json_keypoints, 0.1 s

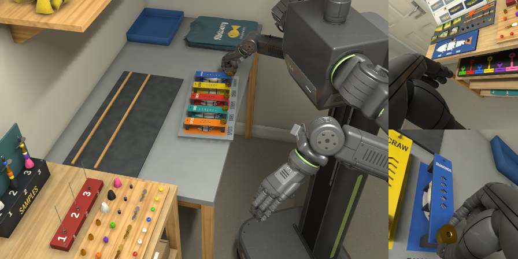R 146 -540 885, 0 1 -100, 64 -77 -1, 14, tips 11 20 104, 13 56 105, 5 38 52, -9 35 47, -18 35 43. L 380 390 1194, 0 0 -100, -99 -17 0, 81, tips 13 10 103, 18 -89 104, 3 -90 105, -11 -90 102, -24 -88 86. Base. Camera 699 927 1963, -19 -72 -67, -96 27 -2
{"right": {"points": [145.9, -540.6, 1005.4, 134.7, -526.6, 885.6, 156.6, -553.0, 885.3], "thumb": [10.6, 20.0, 104.4], "index": [12.5, 55.9, 104.7], "middle": [5.3, 37.8, 52.3], "ring": [-8.6, 35.4, 47.2], "little": [-18.2, 34.8, 42.8]}, "left": {"points": [379.8, 389.9, 1313.7, 330.1, 381.5, 1193.7, 429.3, 398.7, 1193.7], "thumb": [12.7, 10.4, 103.3], "index": [17.7, -89.0, 104.3], "middle": [3.3, -89.5, 105.2], "ring": [-10.5, -90.1, 102.1], "little": [-23.7, -87.9, 85.7]}, "base": [0.0, 0.0, 0.000]}

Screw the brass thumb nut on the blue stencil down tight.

{"right": {"points": [146.0, -538.7, 1004.7, 128.2, -531.3, 884.8, 162.4, -545.1, 884.5], "thumb": [11.6, 18.0, 104.4], "index": [12.5, 58.9, 104.7], "middle": [5.2, 37.3, 53.0], "ring": [-8.7, 35.6, 46.9], "little": [-17.9, 34.8, 42.8]}, "left": {"points": [379.7, 389.5, 1313.9, 330.0, 381.3, 1193.9, 429.1, 398.4, 1193.8]}}
